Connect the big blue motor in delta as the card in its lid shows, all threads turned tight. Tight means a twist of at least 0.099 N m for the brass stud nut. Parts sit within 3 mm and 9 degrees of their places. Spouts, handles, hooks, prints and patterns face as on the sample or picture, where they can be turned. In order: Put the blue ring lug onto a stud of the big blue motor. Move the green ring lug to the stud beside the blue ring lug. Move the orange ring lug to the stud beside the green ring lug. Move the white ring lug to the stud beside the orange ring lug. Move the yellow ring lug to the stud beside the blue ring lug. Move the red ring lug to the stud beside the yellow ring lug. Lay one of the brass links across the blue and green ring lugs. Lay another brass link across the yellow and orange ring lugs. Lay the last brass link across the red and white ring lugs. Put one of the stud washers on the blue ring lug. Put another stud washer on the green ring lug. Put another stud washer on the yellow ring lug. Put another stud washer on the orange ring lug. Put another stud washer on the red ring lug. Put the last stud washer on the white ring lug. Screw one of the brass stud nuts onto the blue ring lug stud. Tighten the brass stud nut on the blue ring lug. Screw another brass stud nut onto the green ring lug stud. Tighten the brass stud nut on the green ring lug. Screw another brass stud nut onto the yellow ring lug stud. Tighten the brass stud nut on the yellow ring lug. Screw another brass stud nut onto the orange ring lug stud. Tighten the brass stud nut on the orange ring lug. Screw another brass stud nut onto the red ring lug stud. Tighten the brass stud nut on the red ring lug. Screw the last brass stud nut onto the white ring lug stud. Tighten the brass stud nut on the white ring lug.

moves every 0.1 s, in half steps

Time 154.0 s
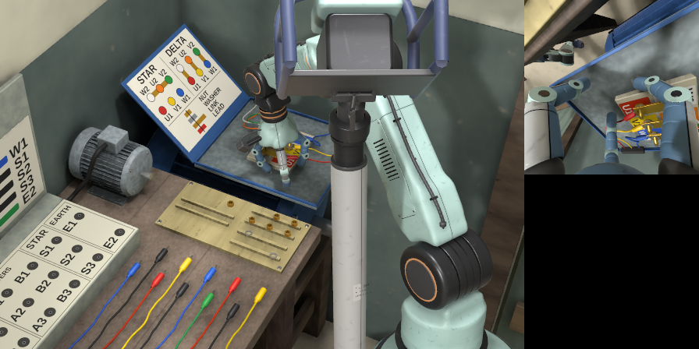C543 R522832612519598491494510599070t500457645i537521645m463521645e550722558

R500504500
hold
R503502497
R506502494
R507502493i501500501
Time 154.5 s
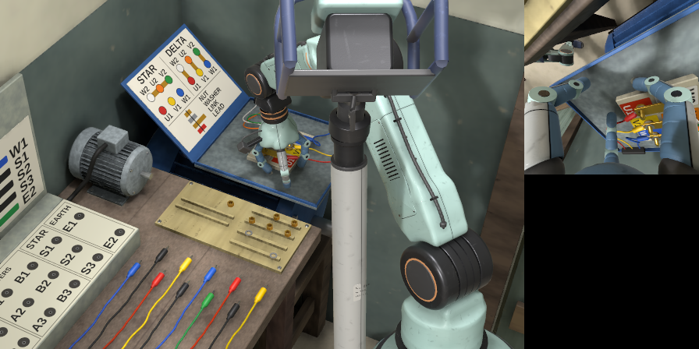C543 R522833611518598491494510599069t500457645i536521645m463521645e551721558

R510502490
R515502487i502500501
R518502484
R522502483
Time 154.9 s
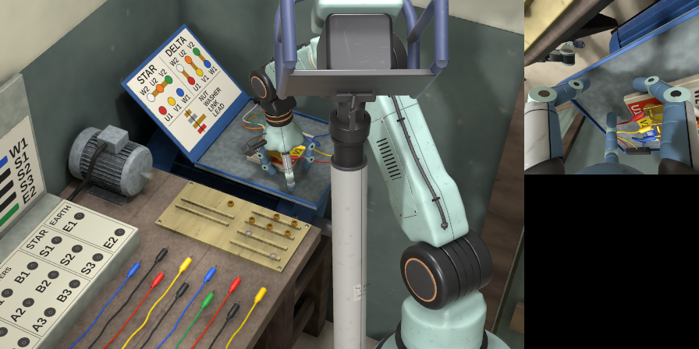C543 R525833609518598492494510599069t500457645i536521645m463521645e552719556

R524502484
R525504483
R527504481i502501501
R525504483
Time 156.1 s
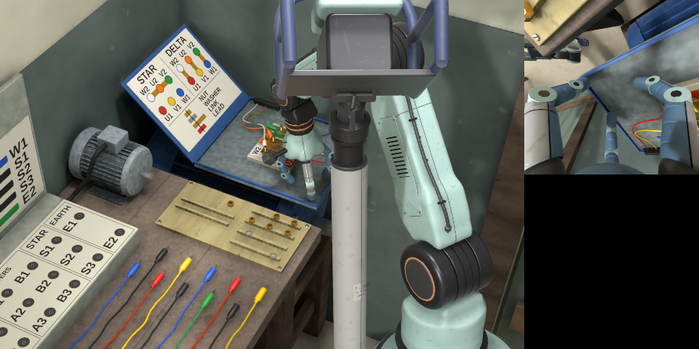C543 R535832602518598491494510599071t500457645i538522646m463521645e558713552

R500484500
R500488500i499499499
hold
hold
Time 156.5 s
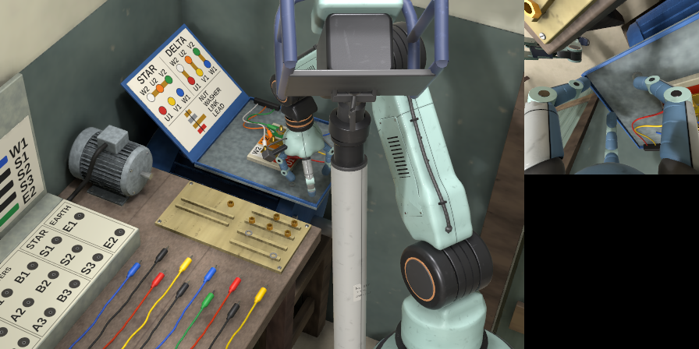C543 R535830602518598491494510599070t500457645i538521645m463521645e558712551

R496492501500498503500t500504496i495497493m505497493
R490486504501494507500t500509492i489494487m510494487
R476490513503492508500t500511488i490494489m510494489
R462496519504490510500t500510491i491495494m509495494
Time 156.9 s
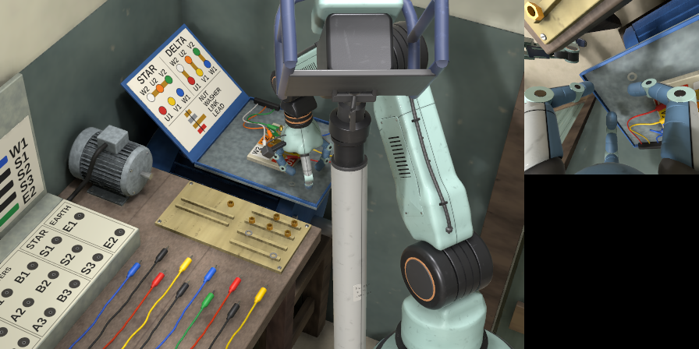C543 R532828604515599493490509599049t500466637i528516634m472516634e558711550

R461504520504490513500t500506495i491495498m509495498
R469512517504490513500t500504499i495497500m505497500
R483516509504490513500t500503500i495498500m504497500
R494516503504490513500t500506500i496498500m504498500
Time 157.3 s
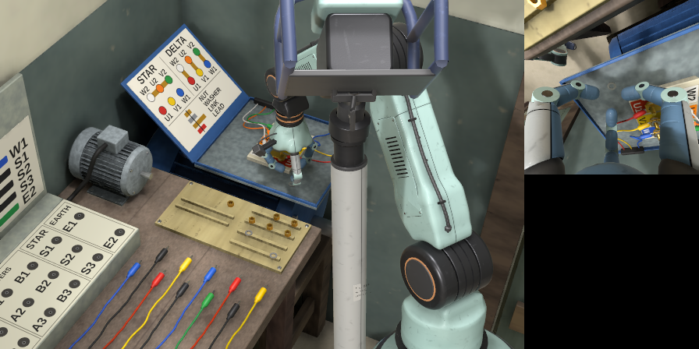C543 R525830607506600497481504598033t500473633i520512633m480512633e557713552

R500512500506492511500t500502499i499500499m501500499
R500508500506494508500t500506497i494497496m506497496
R500506500501496504500t500504500i499499500m501499500
Rt500503499i495497498m505497498
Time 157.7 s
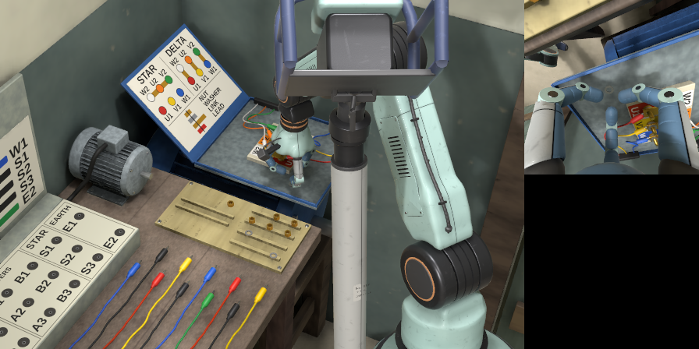C543 R525832607500600500476500597022t500480631i516509631m484509631e558712551

Rt500508496i488493493m512493493
Rt500501500i498499500m502499500
Rt500498502i505503503m495503503
hold
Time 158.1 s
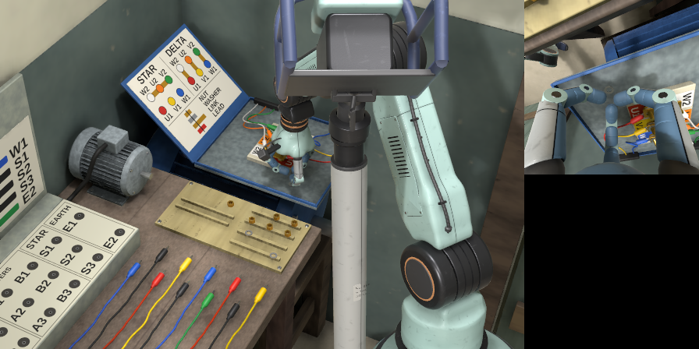C543 R525832607500600500476500597015t500482631i512507630m488507630e558712551

Rm495503503
Rt500500501i502501501
R501500499
R503506497
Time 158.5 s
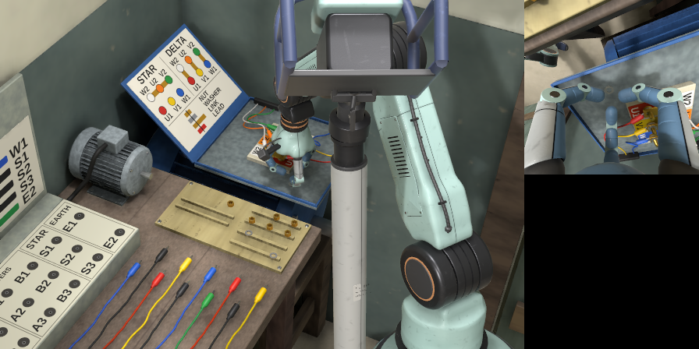C543 R525832607500600500476500597023t500481633i517510632m483510633e558712551

R504514496
R504520496
R503522497
R500518500
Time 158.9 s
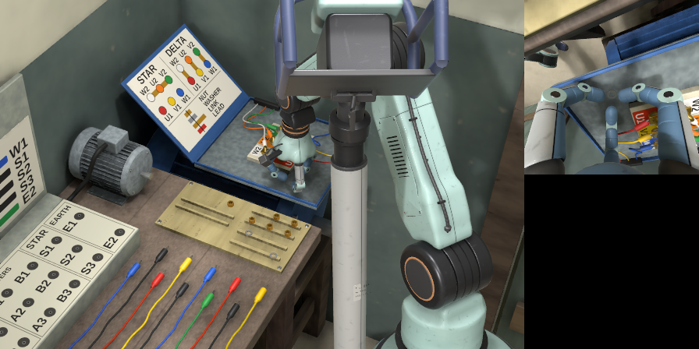C543 R526836606500600500476500597023t500481633i517510632m483510633e558713553

R500512500
R500508500
R500506500
R500504500
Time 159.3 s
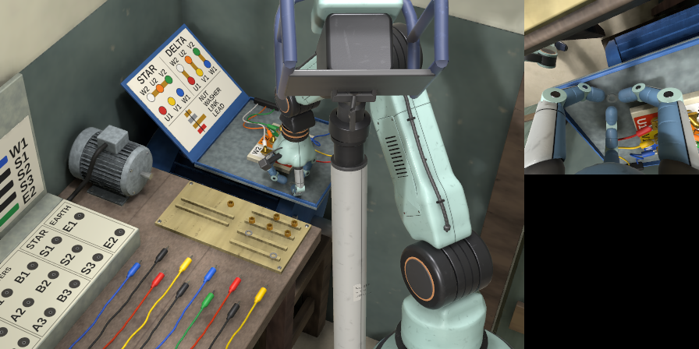C543 R526838606500600500476500597023t500481633i517510632m483510633e557714554

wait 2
Rt500505500i496498500m504497500
hold
Rt500505500i496498500m504497500
Rt500504500i496497500m504498500
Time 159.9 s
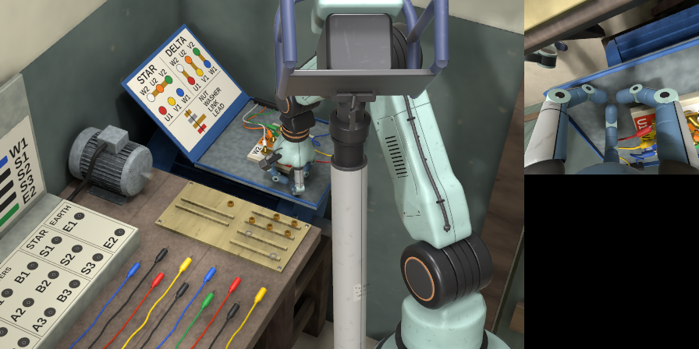C543 R526838606500600500476500597014t500486632i513508632m487507632e557714554

Rt500504500i496497500m504498500
Rt500504500i496497500m504498500
Rt500500499i498499499m502499499
Rt500502497i496497496m504498496
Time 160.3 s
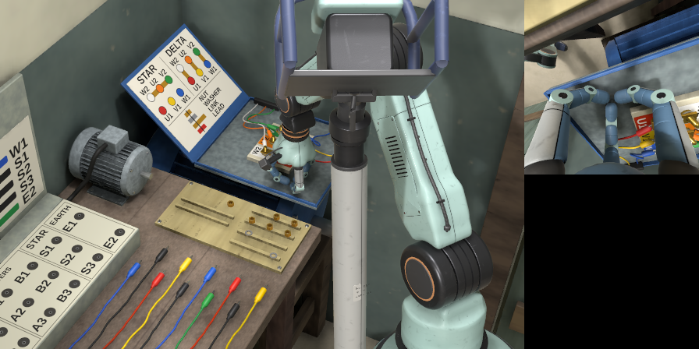C543 R526838606500600500476500597010t500488633i511507634m488506633e557714553

Ri495497496m505498496
Rt500503498i496498497
hold
hold
R500494500
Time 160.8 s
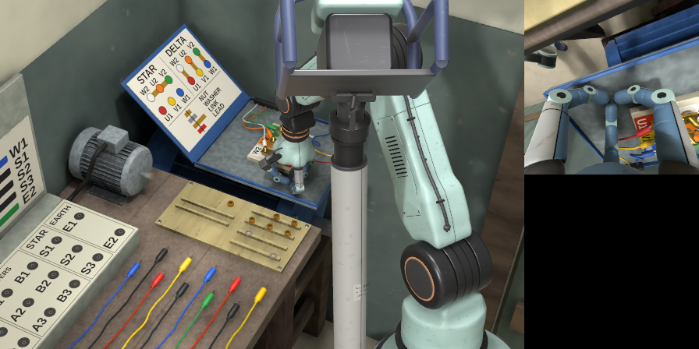C543 R526838606500600500476500597010t500487632i511507633m489506632e557714554

R500484500
R500474503
R499468507
R493458521
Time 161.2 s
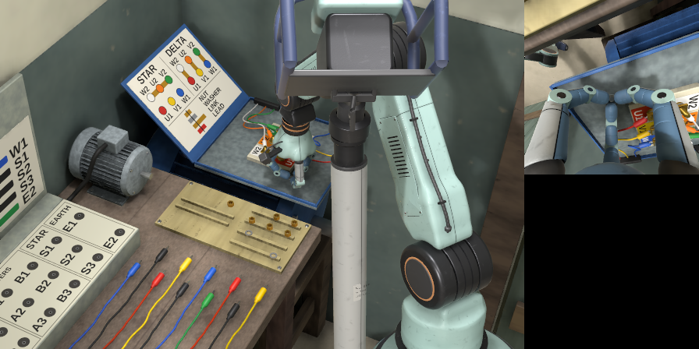C543 R526833607500600500476500597010t500487632i511507633m489506632e559712552

R486450540
R478454565
R474466584
R471482592
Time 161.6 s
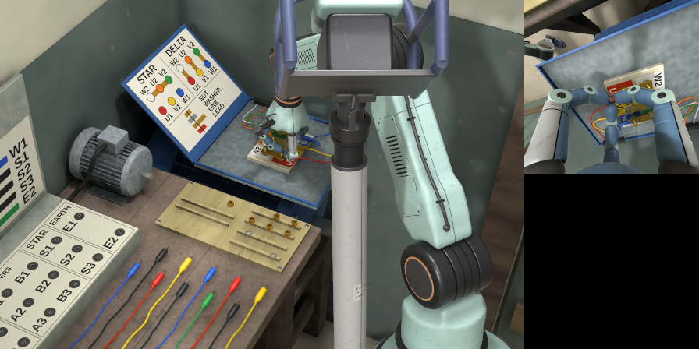C543 R521824620500600499476501597010t500487632i511507633m489506632e557716556

R471496589
R475508574
R481518557
R489522534
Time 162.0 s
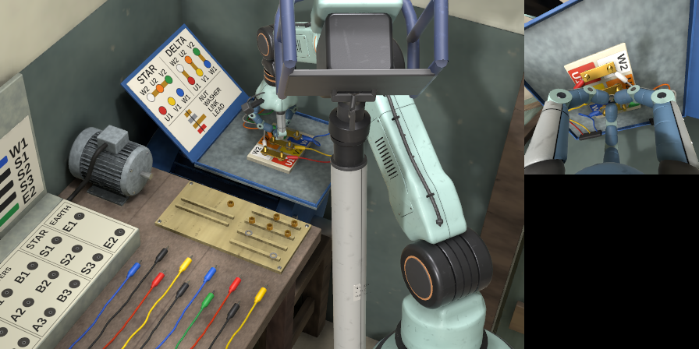C543 R516825637500600499476501597010t500487632i511507633m489506632e553728566

R496522516
R499518504
R499512501
hold
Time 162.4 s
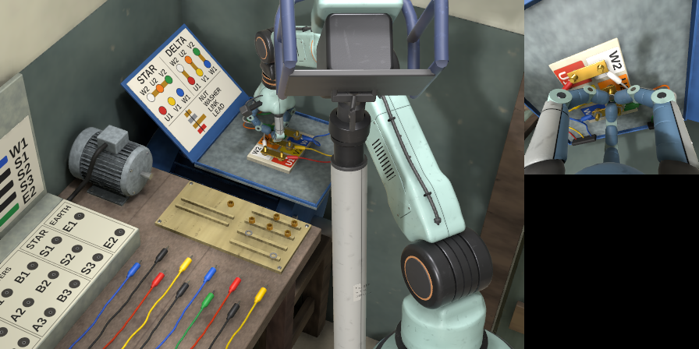C543 R515829639500600499476501597010t500487632i511507633m489506632e552732568

hold
hold
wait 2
R501506499
R501512499
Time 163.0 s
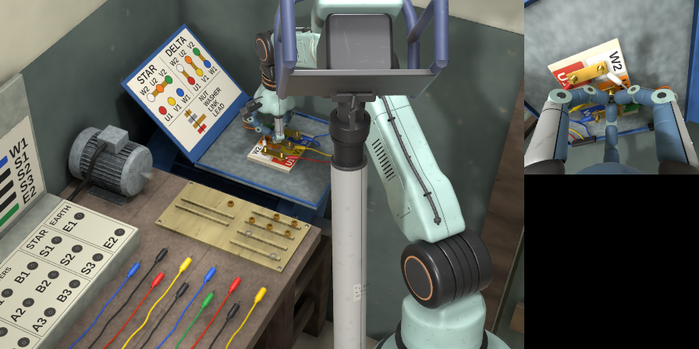C543 R515830639500600500476500597010t500487632i511507633m489506632e552732568

R501512499
R501510499
hold
hold
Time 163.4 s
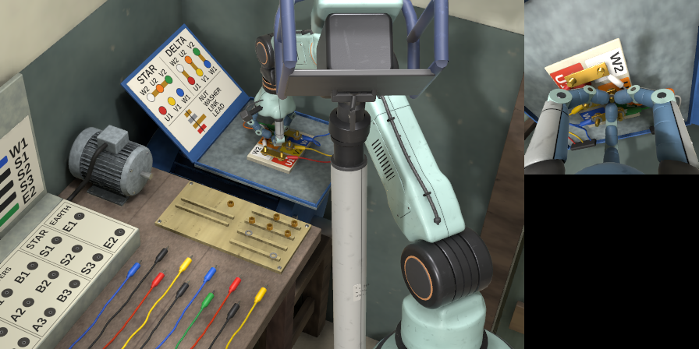C543 R516831639500600500476500597010t500487632i511507633m489506632e552732569

Ri496497496m504497497
hold
Rt500502499i497498498m503498498
Rt500501500i499499500m501499500
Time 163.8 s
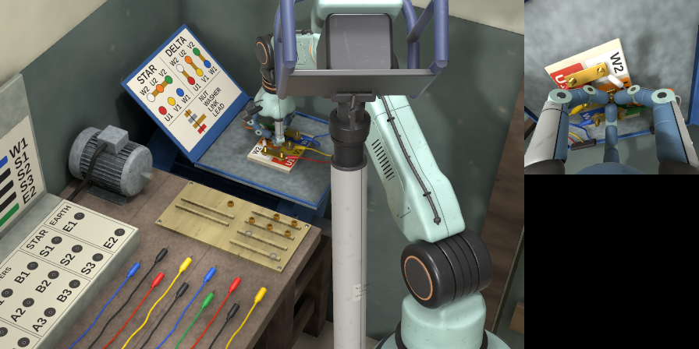C543 R516831639500600500476500597010t500487633i511506632m488506632e552732569

Rt500499500i501501501m499501500
Rt500497500i503502500m497502500
Rt500494500i505503500m495503500
hold
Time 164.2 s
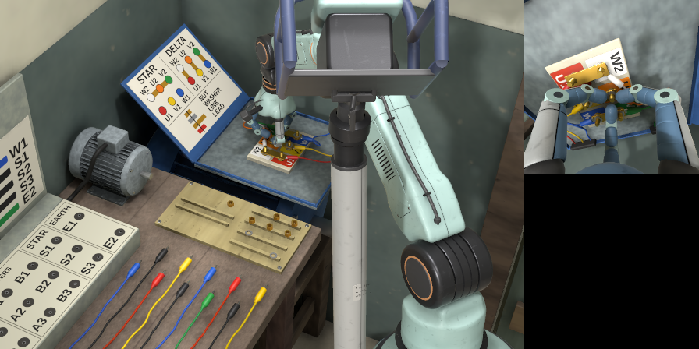C543 R516831639500600500476500597018t500483633i515508632m485508632e552732569

Ri503502500m497502500
hold
Rt500499500
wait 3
R500488500
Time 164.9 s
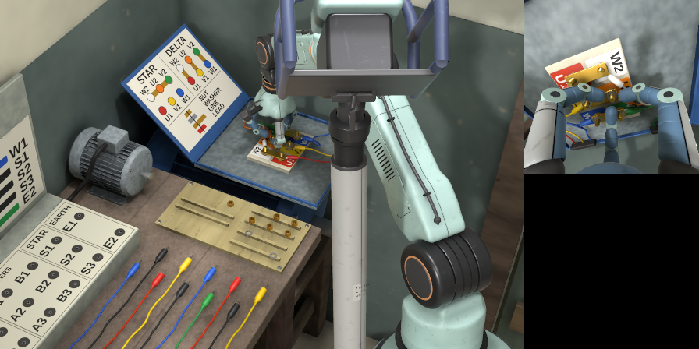C543 R516831639500600500476500597023t500481633i517510633m483509633e552732569

R499474496
R496466479
R491462458
R488464432500502500500
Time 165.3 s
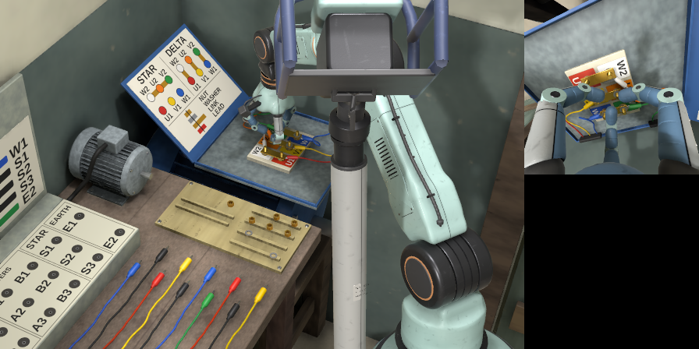C543 R514824632500600500477500597023t500481633i517510633m483509633e553726564

R484472414
R482480407500502500500
R482486401
R482490401499504499500
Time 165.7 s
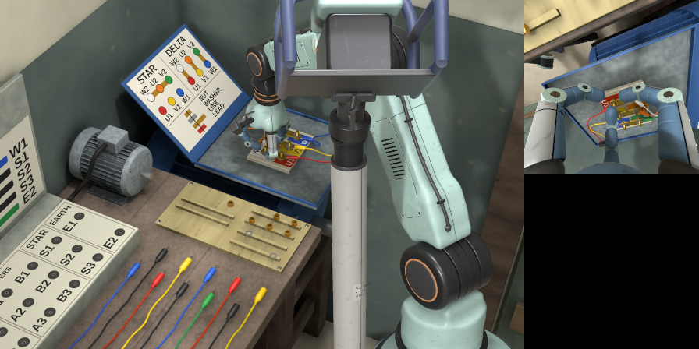C543 R510820611500600501478499598023t500481633i517510633m483509633e554714551

R481494400
R482498401499502501500
R482500401499502501500
R482504401497502500500
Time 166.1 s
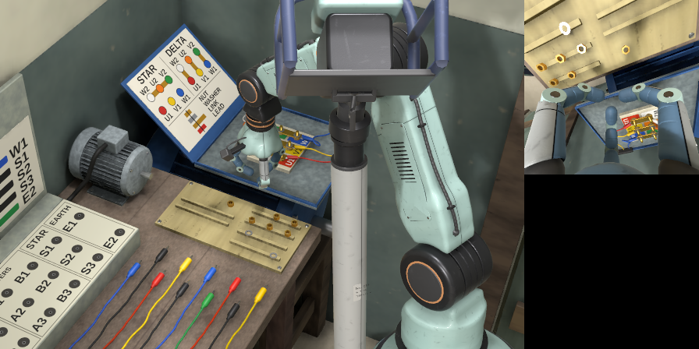C543 R506819589500600501480499598023t500481633i517510633m483509633e556706540

R481508403497502500500
R482512407
R484516414499504501500
R487520431
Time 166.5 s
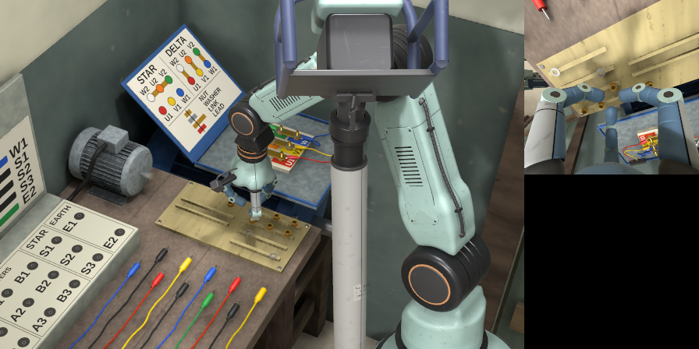C543 R502822569500600501482499598023t500481633i517510633m483509633e557702533

R490522451
R496524470499502499500
R498522487
R499516499499502501500
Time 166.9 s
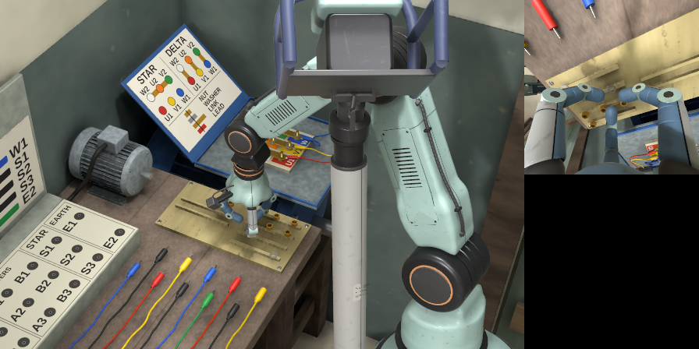C543 R501827564500600500484500599023t500481633i517510633m483509633e555703532

R500512500499502501500
hold
hold
hold
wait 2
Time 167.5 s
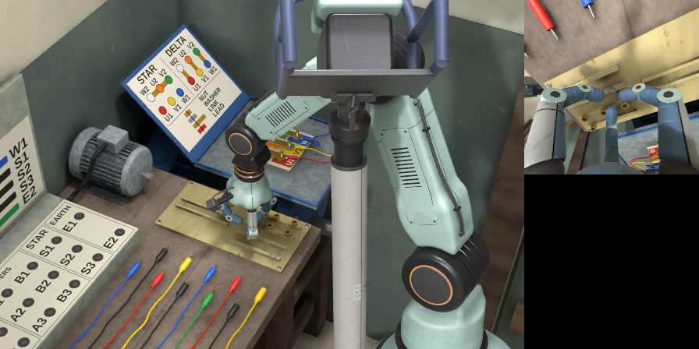C543 R501828564500600500484500599023t500481633i517510633m483509633e554703533

R500508503
R500516503
R501520501
R501520501
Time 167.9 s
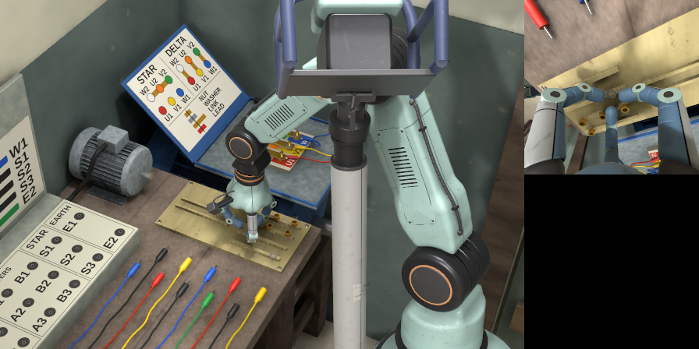C543 R502831564500600500484500599023t500481633i517510633m483509633e553704534

R500516500
R500514500
R500510500
R500506500
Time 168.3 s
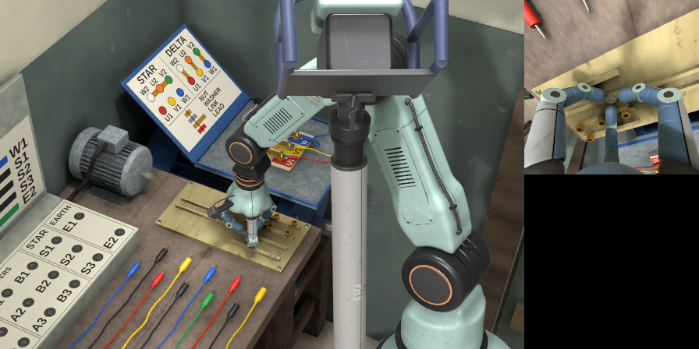C543 R502834564500600500484500599023t500481633i517510632m483509633e551706535

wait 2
Rt500505500i496498501m504498500
hold
Rt500505500i496498500m504498500
Rt500504500i496497500m504498500
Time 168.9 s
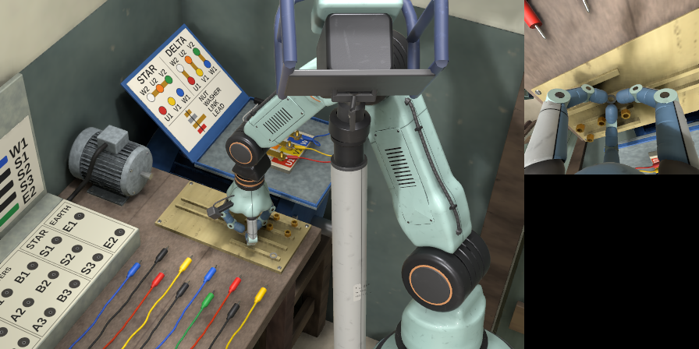C543 R501834564500600500484500599014t500485633i513508632m487508633e551706535

Rt500504500i496497500m504498500
Rt500499500m504498500
Rt500501499i500499500m501499499
Rt500503497i497498497m503498497
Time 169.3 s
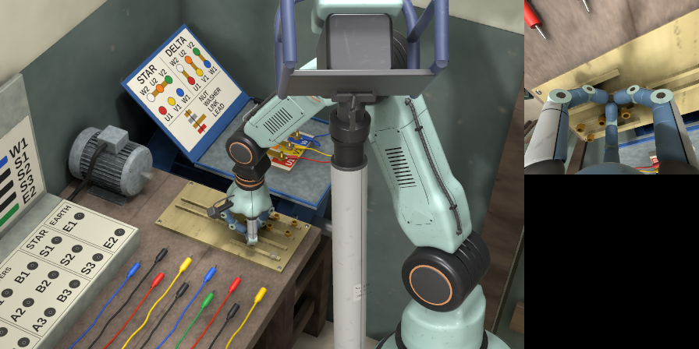C543 R502834564500600500484500599010t500486633i511506633m489506633e551706535

Rt500505498i496498497m504498497
hold
Rt500504498m503497498
hold
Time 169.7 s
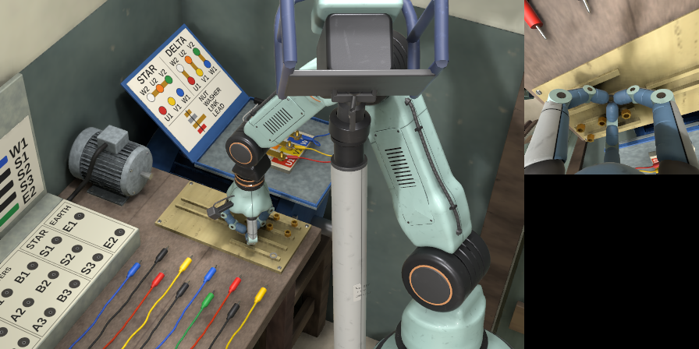C543 R502834564500600500484500599009t500487633i511506632m490507632e551706535

hold
R501494501
R501484501
R501474504t500503498m502497498
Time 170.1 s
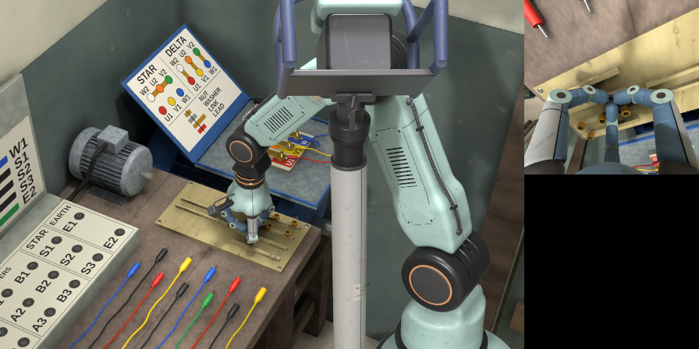C543 R502832564500600500484500599009t500487633i511506632m490507632e552705535

R503468511i498499498
R509464534
R516460558
R525466580
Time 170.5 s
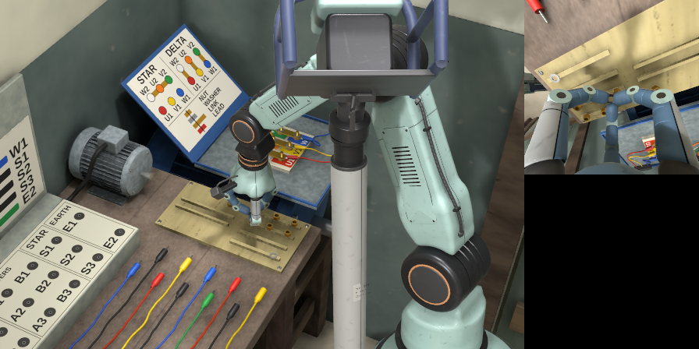C543 R504824572500600500484500599008t500487633i509505631m490507632e556703534

R530474595i499500500m501497499
R531482603501500499500
R529490604
R531498603
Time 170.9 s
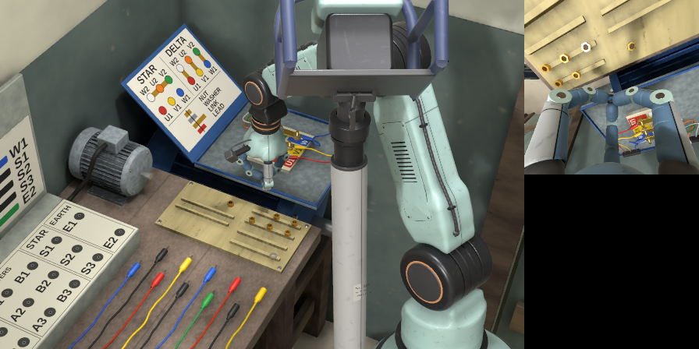C543 R510820593500600499484501599008t500487633i509505631m490507632e557706541

R532502604i499499500
R532508602i499499499m502496498
R529514593
R523520579t500504497i499499499
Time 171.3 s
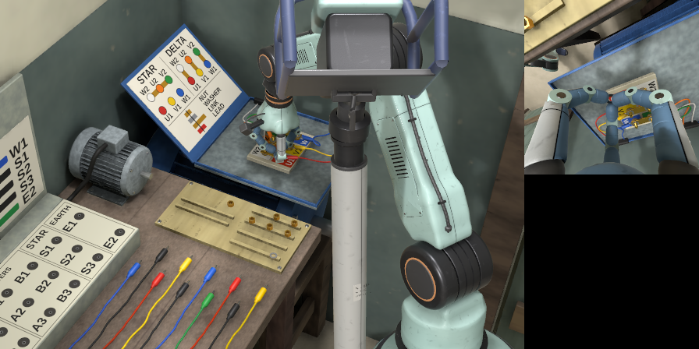C543 R517822616500600499484501599007t500487633i508505630m490507632e557714553

R516524561
R510526535
R504524516t500502498i501501501m500497499
R501518504
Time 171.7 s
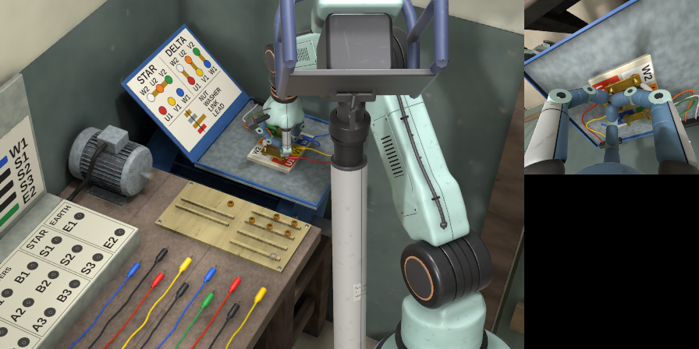C543 R520827625500600499484501599007t500487633i507504630m490507632e556720559

R500512500t500503498
hold
R499502499
hold
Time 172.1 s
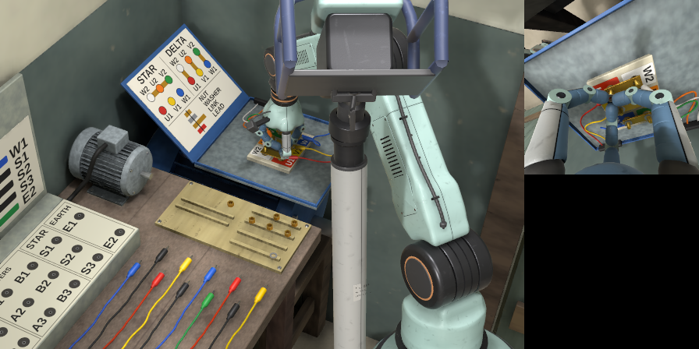C543 R520829625500600500484500599008t500487633i508505631m489507632e555720560

R500502500
hold
hold
hold
R499502501
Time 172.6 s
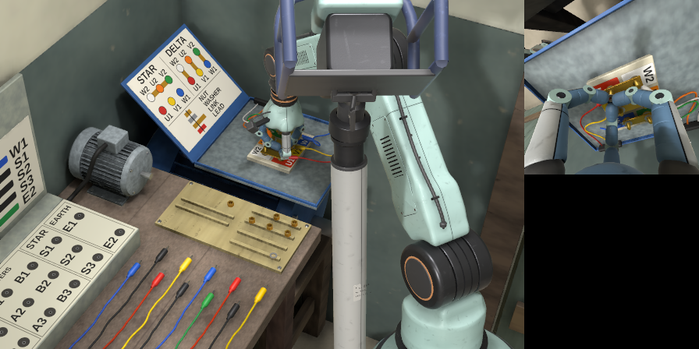C543 R520829625500600500484500599008t500487633i508505631m489507632e555720560

R499506501
R499508501
R500508500
R500508500
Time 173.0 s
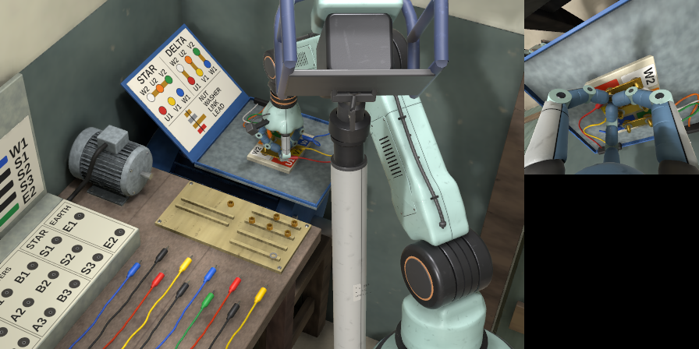C543 R520831625500600500484500599008t500487633i508505631m489507632e555721560

R500506500
hold
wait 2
Rt500501499m501498499
Rt500500501m501500500
